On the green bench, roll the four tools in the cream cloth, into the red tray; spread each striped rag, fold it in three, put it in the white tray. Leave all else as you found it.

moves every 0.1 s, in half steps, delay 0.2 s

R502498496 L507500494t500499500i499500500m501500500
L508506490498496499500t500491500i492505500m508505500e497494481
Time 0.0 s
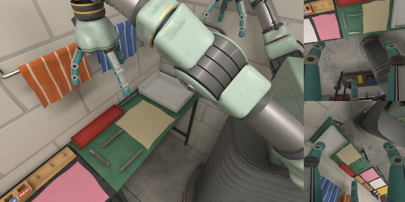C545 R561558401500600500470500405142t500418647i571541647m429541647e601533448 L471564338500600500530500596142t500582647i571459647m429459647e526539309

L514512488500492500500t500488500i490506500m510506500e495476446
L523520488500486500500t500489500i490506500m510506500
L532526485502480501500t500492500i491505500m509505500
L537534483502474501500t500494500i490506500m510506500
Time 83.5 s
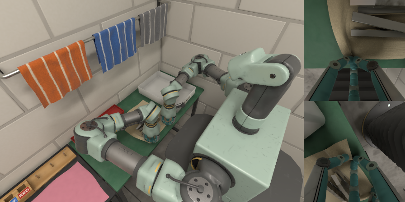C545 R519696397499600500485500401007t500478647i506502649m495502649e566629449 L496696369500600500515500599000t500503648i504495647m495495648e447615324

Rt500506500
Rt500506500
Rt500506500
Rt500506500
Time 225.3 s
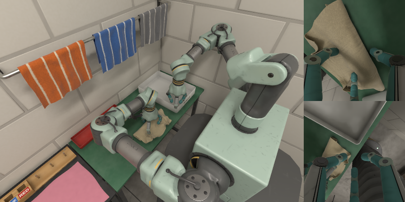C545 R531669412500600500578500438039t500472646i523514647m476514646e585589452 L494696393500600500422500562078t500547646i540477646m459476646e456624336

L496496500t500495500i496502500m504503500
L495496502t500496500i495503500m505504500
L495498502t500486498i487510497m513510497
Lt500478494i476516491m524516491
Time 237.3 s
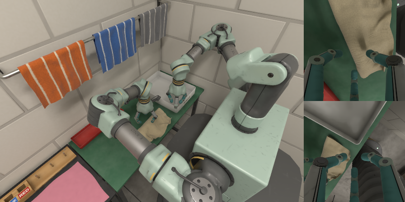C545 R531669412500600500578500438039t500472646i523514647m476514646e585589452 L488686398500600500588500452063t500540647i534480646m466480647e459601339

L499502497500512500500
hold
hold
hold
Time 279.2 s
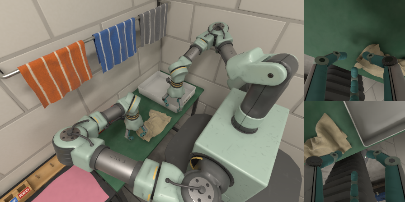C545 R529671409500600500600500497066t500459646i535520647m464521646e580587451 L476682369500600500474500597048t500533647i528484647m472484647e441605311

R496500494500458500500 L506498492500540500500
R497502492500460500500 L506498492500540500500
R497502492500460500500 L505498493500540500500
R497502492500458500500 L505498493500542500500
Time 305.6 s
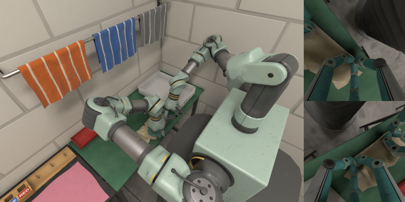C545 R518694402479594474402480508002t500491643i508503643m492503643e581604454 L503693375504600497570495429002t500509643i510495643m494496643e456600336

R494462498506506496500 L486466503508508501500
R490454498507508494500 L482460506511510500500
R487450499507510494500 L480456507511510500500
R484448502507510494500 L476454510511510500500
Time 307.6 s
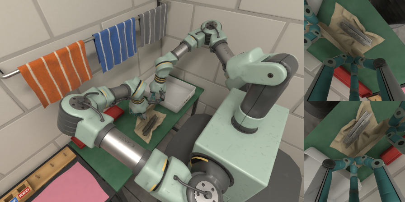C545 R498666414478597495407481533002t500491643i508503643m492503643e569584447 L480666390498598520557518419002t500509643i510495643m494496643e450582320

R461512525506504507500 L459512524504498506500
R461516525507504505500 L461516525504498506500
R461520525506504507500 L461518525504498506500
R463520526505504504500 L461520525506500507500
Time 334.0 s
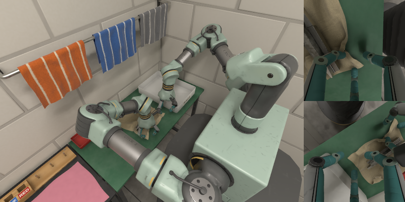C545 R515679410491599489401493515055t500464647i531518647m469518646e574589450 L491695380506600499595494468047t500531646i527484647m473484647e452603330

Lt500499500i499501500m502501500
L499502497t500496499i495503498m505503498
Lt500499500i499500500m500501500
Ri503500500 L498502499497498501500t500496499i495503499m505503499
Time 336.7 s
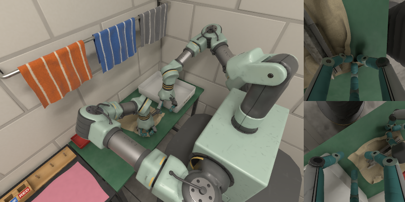C545 R515679410491599488401493516056t500464647i531518647m469518646e574589450 L490697380505600500594495468002t500511642i508496641m494496641e451604330

Lt500498500i498501499m503501499
Lt500497499i498501500m503502499
L501504498t500499500i500500501m501501500
Ri503500499 Lt500501501i502498502m498500501
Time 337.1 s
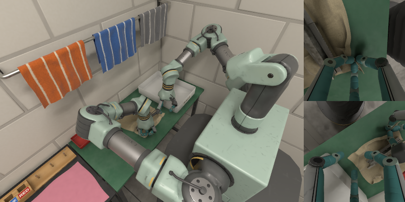C545 R515679410491599488401493515056t500464647i531518647m469518646e574589450 L489697380505600500594495468003t500512644i508496642m493495643e451604330

Lt500502502i503498503m498499502
Lt500501501
Ri504501500 Lt500500501i501499502m500500501
L501504498t500499500i500499501m501501500
Lt500495498i496502499m505503498
Ri503501501 Lt500493497i493503497m508505496
L499504497t500484491i483509488m518511487
L499502497t500475483i473515476m528517474
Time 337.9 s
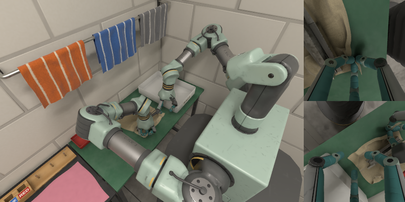C545 R515679410491599488401493516056t500464647i532518646m469518646e574589450 L489697380506600500594495468002t500511644i507497643m493496644e451604330

L499504497t500474482i471516473m530518471
L499504497i472516474m529518472
Ri502499500 Li474515475
hold
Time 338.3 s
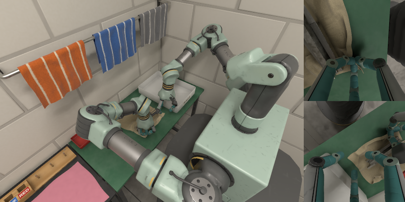C545 R515679410491599488402493516056t500464647i532519647m469518646e574589450 L489697381505600500594495467000t500508643i504498642m494495643e451604330

hold
hold
Ri502498500 L499502497
hold
hold
L502504496
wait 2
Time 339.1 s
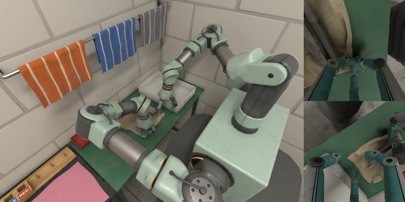C545 R515679410491599488401493516055t500464647i531517647m469518646e574589450 L489697381505600500594495468000t500508643i504498641m494495643e451604330

R500502494503502497500 L502502496498502499500
R498504495503506497500 L500498496500508500500
R494508493507512494500 L500494494503516499500
R492512494507518494500i501501500 L500492494506522500500
R492514494508522492500i499501500 L500488494509528499500
R490514493506524492500 L501486492512532498500
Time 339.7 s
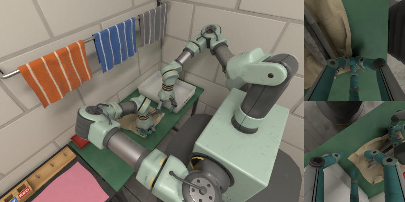C545 R514680410492599490402494520056t500464647i533517647m469518646e571590449 L489696381506600501592495462000t500509643i504498641m494495643e451603329

R490514493504526491500 L500486494512534498500
R488516493504528491500 L500488494513534499500
R489516491504528491500i499500500 L500492494513534499500
R489516491504526491500 L500494494514534497500
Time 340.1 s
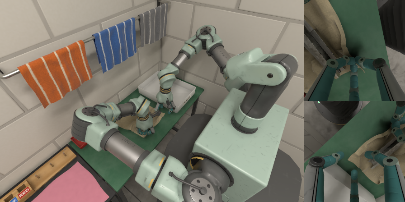C545 R513683409496600494406498534056t500464647i532518647m469518646e565591448 L489694380507600506584497445000t500509643i504498641m494495643e449601326

R489516491504526491500 L500496494514534497500
R490518492504526491500 L500496494514534497500
R490518492506524492500 L501498492513534499500
R495520491505518493500 L500498494513534499500
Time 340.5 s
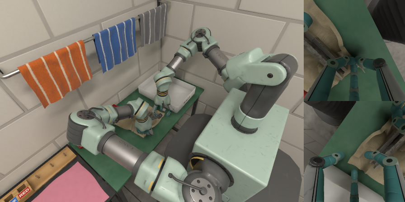C545 R510687408502600497414503550056t500464647i531518647m469518646e559593446 L489694380510599513569502428000t500509643i504498641m494495643e447601322

R495522491 L500498494512532498500
R499520493501504498500 L500496494512530498500
R498516495 L500496494510524498500
R500512496 L502498496507518499500
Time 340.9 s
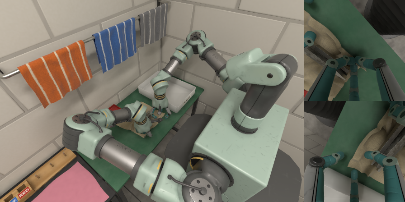C545 R509690407505600498418505557056t500464647i531518647m469518646e555595445 L489694379514597518555507417000t500509643i504498641m494495643e445602318

L502498496
R501502498 L501498498503504499500
hold
hold
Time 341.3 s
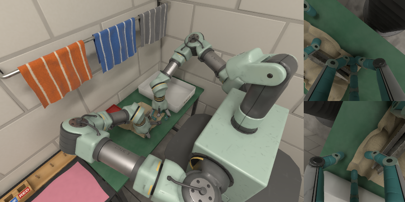C545 R509693407505600498418505557056t500464647i531518647m469518646e554597444 L489694379517597520547510412000t500509643i504498641m494495643e444602317

hold
R503498499
R504500502
R507502503499502502500
R508504506
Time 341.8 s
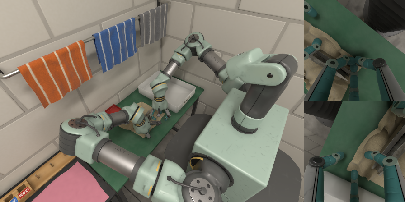C545 R509693407505600498418505557056t500464647i531518647m469518646e554597445 L489694379517596520547510412000t500509643i504498641m494495643e444603316

R508506506
R506510502
R503512499
R501510498
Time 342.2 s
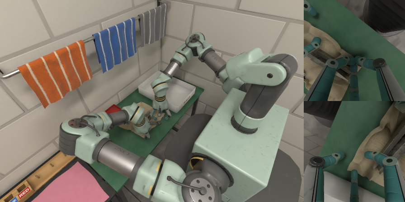C545 R510694408504600498419505558056t500464647i531518647m469518646e556598446 L489694379517596520547510412000t500509643i504498641m494495643e444603316

R501508498
hold
hold
R501498498i500501500
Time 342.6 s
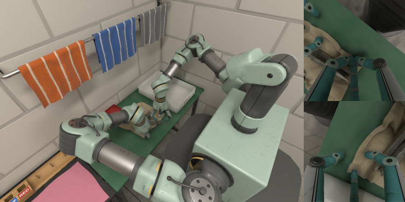C545 R510696408504600498419505558055t500464647i531517647m469518646e555599446 L489694379517596520547510412000t500509643i504498641m494495643e444603316

hold
Rm499501500
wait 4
R503500497
hold
R503502497
R503502499498500499500m500500501
hold
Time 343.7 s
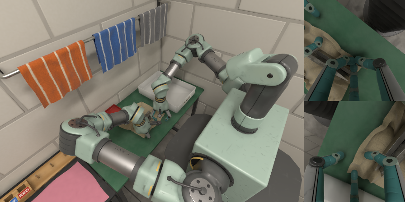C545 R510696408504600498419505558056t500464647i531518646m469518646e555599446 L489694379517596520547510412000t500509643i504498641m494495643e444603316

R501504498t500501499
Rt500505499i495497499m504497499
Rt500503500i497498500m503498500
R501502498t500505499i494496498m507496498
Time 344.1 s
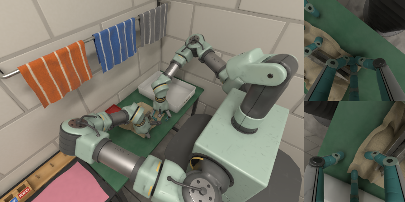C545 R510696408504600497419505558055t500465646i531518646m469518646e555599446 L489694379517596520547510412000t500509643i504498641m494495643e444603316

R501502498t500512496i485491495m516491495
Rt500503500i496498500m503498500
Rt500506499i493496499m506497499
R501500498t500494502i507504503m493504503
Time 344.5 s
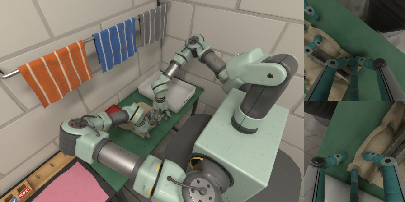C545 R510697408504600497419505558034t500474644i521512644m479512644e555600446 L489694379517596520547510412000t500509643i504498641m494495643e444603316

R501502498t500497501i506504503m494504503
Ri508505504m492505504
R500504500t500499501i505503503m495503503
R500504500t500503499i497498500m503499500
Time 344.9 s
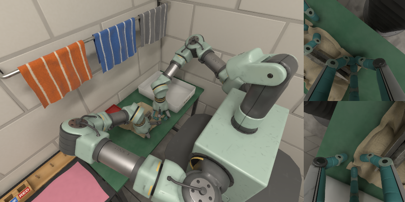C545 R510697408504600497419505558037t500471646i522512645m478512645e555600446 L489694379517596520547510412000t500509643i504498641m494495643e444603316

R500504500500500500500t500502500i501501501m499501501
R500504500t500504499i495498499m505498499
Rt500502501i501501501m499502501
Rt500502500i496499500m503499500
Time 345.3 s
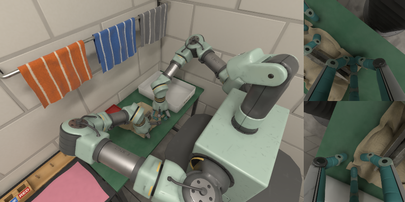C545 R509697409504600497419505558034t500473646i521511645m479511645e555600446 L489694379517596520547510412000t500509643i504498641m494495643e444603316

Rt500507498i490495497m509496497
R501502498t500501500i499500501m500501501
Rt500507498i494497498m507497498
R501500498t500498502i507504503m494504504
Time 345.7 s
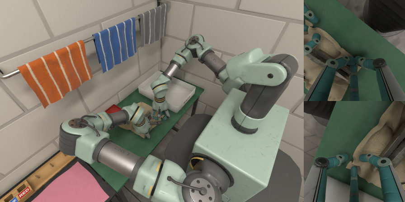C545 R509697409504600497419505558023t500477645i515509644m484509644e555600446 L489694379517596520547510412000t500509643i504498641m494495643e444603316

R501502498t500497501i505503503m495504503
Rt500499500i500500501m499501501
R500504500t500499500i504503502m496503502
Rt500505499i498499500m502499500
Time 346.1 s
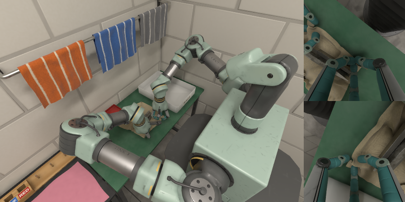C545 R509697409504600497419505558024t500477646i516509645m484509644e555600446 L489694379517596520547510412000t500509643i504498641m494495643e444603316

Rt500502501i503502502m498502502
R500502500t500504499i495498499m504499499
Rt500510496i487493494m512494495
Rt500502499i499500500m501500500
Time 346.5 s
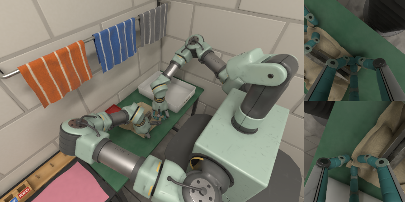C545 R509697409504600497418505558020t500480646i515508644m485508644e555600446 L489694379517596520547510412000t500509643i504498641m494495643e444603316

Rt500496502i505503503m494504503
R501500498t500498501i502502502m497502502
Rt500504499i496498499m504498499
Rt500508497i492495496m508495497
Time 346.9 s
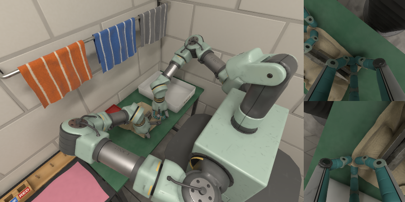C545 R509697409504600497418505558014t500482645i511506643m488507643e555600445 L489694379517596520547510412000t500509643i504498641m494495643e444603316

Rt500508497i492495496m508495496
R500502500t500510496i488493493m511494494
Rt500511495i487493492m513493493
R500502500t500512494i485492491m514492491
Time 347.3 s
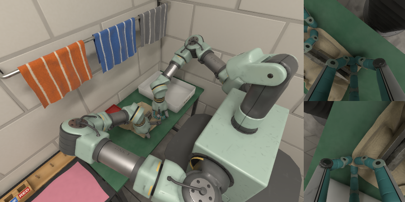C545 R509697409504600497419505558005t500487644i508504642m492504642e555601445 L489694379517596520547510412000t500509643i504498641m494495643e444603316

R500502500t500514492i481491487m519491487
hold
R500502500t500518489i476489482m523489482
Rt500521486i472486477m527486477
Rt500522485i472486475m528486476
R500504500i471485475
R498502499
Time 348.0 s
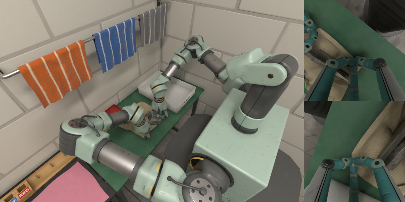C545 R508698409504600497419505558001t500490642i507502642m492503642e554601445 L489694379517596520547510412000t500509643i504498641m494495643e444603316

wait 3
R501504498
hold
hold
R501502498
hold
hold
R503500499499496502500 L502496496
R503496499500494506500 L504496495
R503490499498488510500 L505494493500498500500
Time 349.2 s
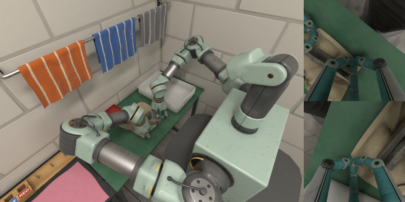C545 R508698409504600497418505557001t500490642i507502642m492503642e554601445 L489694379517596520547510412000t500509643i504498641m494495643e444603316

R505484498497486512500 L507494490
R506480496495482513500 L509492489499498502500
R509478495494482515500 L510492487499498502500
R509480493495484513500 L510490487497498501500
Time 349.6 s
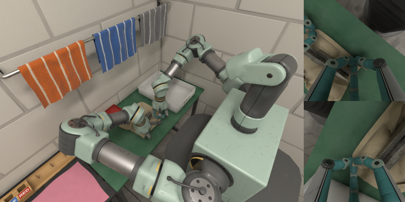C545 R508696409497600494413500550001t500490642i507502642m492502642e558600447 L489693378516597520548510413000t500509643i504498641m494495643e444602316

R512482492493486510500 L511490485
R514484488495486507500 L511490485498498499500
R516484487495486507500 L510492487
R519486486496488505500 L509492489499496502500
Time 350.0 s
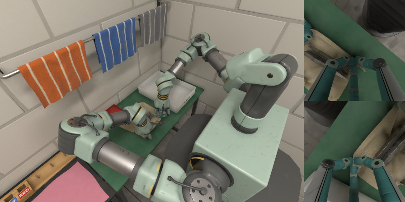C545 R510693408492599491410497543001t500490642i507502642m492502642e564599449 L491692376516597519549509413000t500509643i504498641m494495643e444601316

R518488488496490505500 L507492488
R515492489496492505500 L507492490
R513494490497492503500 L506494492
hold
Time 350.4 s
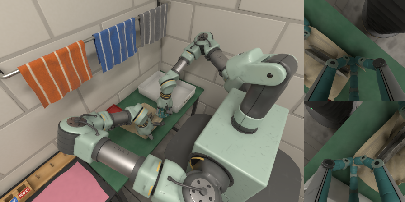C545 R512692406490599488407495537001t500491642i507502642m492502642e568599450 L492691374515597519550509414000t500509643i504498641m494495643e444600316

hold
hold
L502498496
hold
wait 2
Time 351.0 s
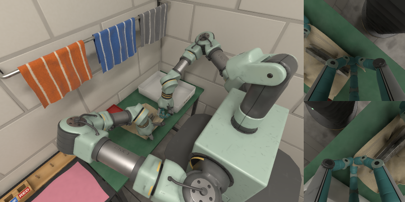C545 R513691406490599486406495535001t500491642i507502642m492502642e569599451 L492691374515597519550509414000t500509643i504498641m494495643e444600316

R501494498 L500496496
R501492498 L500492496
R501490498 L499490497497500501500
R499488497502498501500 L499486497
R499486497 L496486498497500503500
R497484497 L496484498
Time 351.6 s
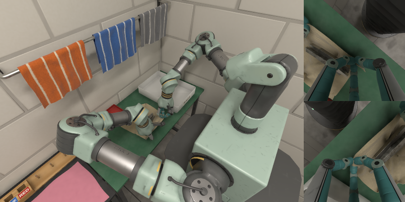C545 R513691406490599486406495535001t500491642i507502642m492502642e569598451 L492690374515597519550509414000t500509643i504498641m494495643e444599316

R497484497503498499500 L496484498497500503500
R497484497 L496482498
R496484498 L494482498497500503500
R496484498 L494484498
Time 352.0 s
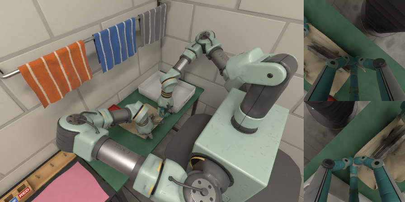C545 R512688406490599488406495533001t500491642i507502642m492502642e568596450 L491687374513598517550508414000t500509643i504498641m494495643e445596316

R496484498501498498500 L494484498497500503500
R496484498503498499500 L494484498
R496486498503498499500 L494484500497498503500
R496486498 L494484500
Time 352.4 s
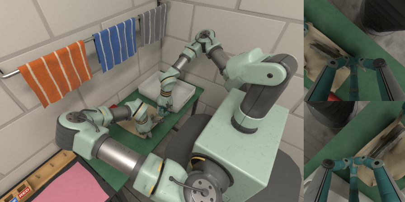C545 R512686406491599488406495533001t500491642i507502642m492502642e568595449 L490685374512598515550507414000t500509643i504498641m494495643e445594316

R494486498 L494486500497500501500
R494486500 L494486498
R494486500 L494486500
R496486500 L492484499
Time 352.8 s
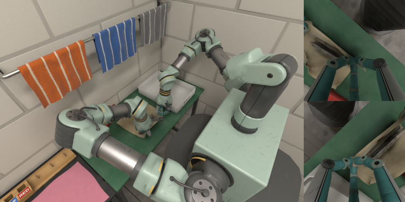C545 R511684406491599489405495532001t500491642i507502642m492502642e567593449 L489683375511598514550506414000t500509643i504498641m494495643e446592316

R496486500 L491484501
R494486500 L491486501
R494486500 L493486501
R493486501 L493486501
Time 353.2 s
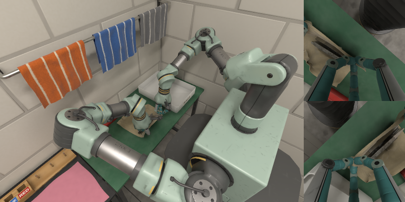C545 R509682406491599489405495532001t500491642i507502642m492502642e567592449 L487681375511598513550506414000t500509643i504498641m494495643e446591315

R493486501 L491486501
R493488501 L491486501
R493488501 L491488501
R492488503502498501500 L490486502
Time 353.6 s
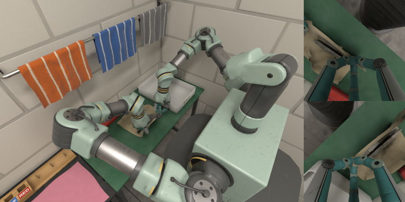C545 R508681407491599489405495532001t500491642i507502642m492502642e566591448 L486679376511598513550506414000t500509643i504498641m494495643e446590315

R490488502 L490488502
R490488502 L490486502
R493488501 L490488502
R493488501 L490488502
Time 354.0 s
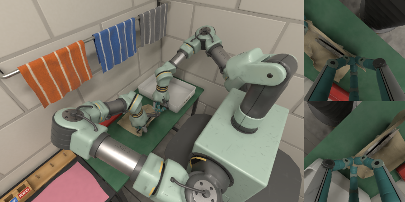C545 R506679408491599489405495531001t500491642i507502642m492502642e566590448 L484678377511598513550506414000t500509643i504498641m494495643e445589314

R496490500 L493490501
R496492500 L494492500
hold
hold
